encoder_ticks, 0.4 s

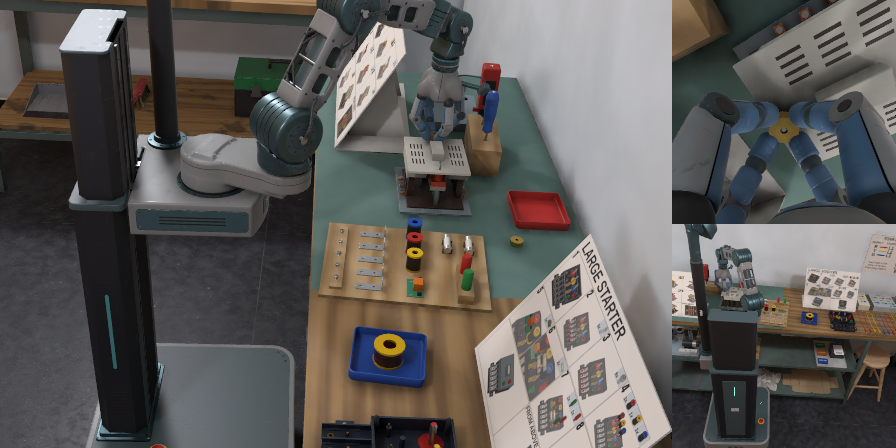R joints 24 -57 23 91 -1 67 -161, 553 156 124, -1 0 -100, -97 -26 1, 20, tips 0 -19 157, 20 0 157, 0 20 157, -20 0 156. Torso joints 578. Base. Camera 216 -1570 1017, 6 83 -55, 100 -3 6
2324,1397,2307,3085,2041,2806,213,20,0,-19,157,20,0,157,0,20,157,-20,0,156,578,0,0,2048

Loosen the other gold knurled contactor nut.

2322,1398,2304,3086,2043,2806,236,21,0,-21,157,21,0,157,0,21,157,-22,0,156,578,0,0,2048
